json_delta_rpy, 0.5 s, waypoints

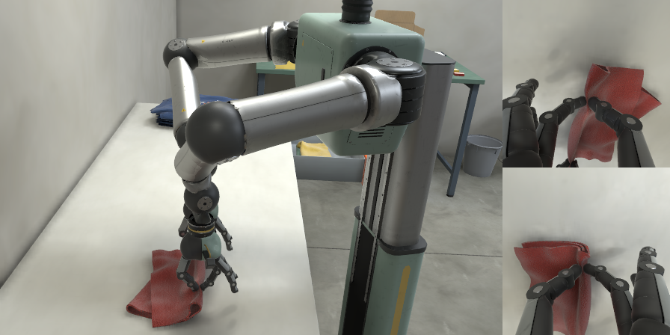R 375 -117 854, 2 0 -100, -100 0 -2, 1, tips 0 -16 143, 23 86 142, 0 3 146, -23 78 145. L 403 86 872, 1 1 -100, 100 1 1, 0, tips 0 12 143, 23 -78 145, 0 -6 145, -23 -87 142. Base. Camera 548 1070 1625, -23 -88 -41, -97 23 5

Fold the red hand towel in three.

{"right": {"position": {"x": 28.9, "y": 0.7, "z": 48.4}, "rotation": {"roll": -0.2, "pitch": 1.4, "yaw": 0.0}, "grip": 0.00, "thumb": {"thumb_x": 0.0, "thumb_y": 23.8, "thumb_z": -11.4}, "index": {"index_x": 0.0, "index_y": 3.8, "index_z": -2.6}, "middle": {"middle_x": 0.0, "middle_y": -36.9, "middle_z": -28.4}, "ring": {"ring_x": 0.0, "ring_y": -0.7, "ring_z": 0.1}}, "left": {"position": {"x": 21.5, "y": -0.6, "z": 45.3}, "rotation": {"roll": 0.1, "pitch": 0.1, "yaw": 0.0}, "thumb": {"thumb_x": 0.0, "thumb_y": -23.7, "thumb_z": -12.7}, "index": {"index_x": 0.0, "index_y": -0.1, "index_z": -0.1}, "middle": {"middle_x": 0.0, "middle_y": 33.8, "middle_z": -23.8}, "ring": {"ring_x": 0.0, "ring_y": -1.9, "ring_z": -1.3}}, "base": {"forward": 0.4, "left": 0.0, "turn_left": 0.0}}
